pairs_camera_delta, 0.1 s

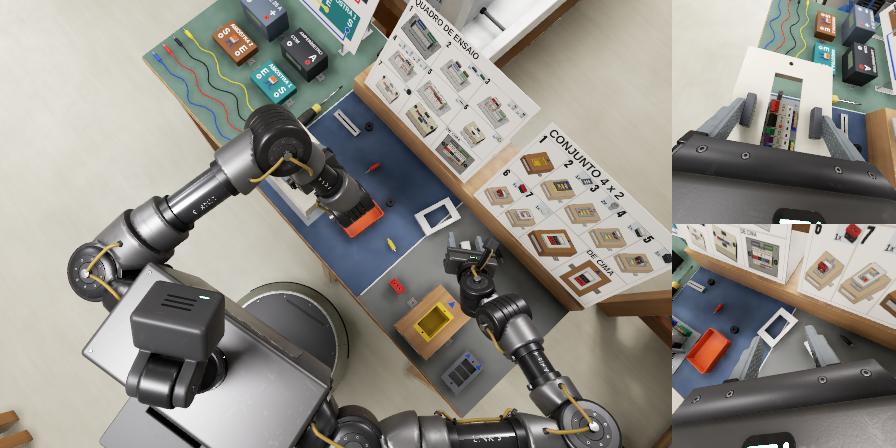R 321 40 1142, 11 -54 84, 99 15 -3, 58. L -95 -164 1184, -48 -39 79, 75 -65 14, 104. Base. Camera 2184, 0 -21 -98

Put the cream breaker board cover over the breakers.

R: position x=-1 y=-1 z=+0 | L: position x=-1 y=+3 z=+14 rotation rx=+0.1 ry=+0.1 rz=+0.1 grip=-12 | base forward=+0 left=+0 turn_left=+0.0
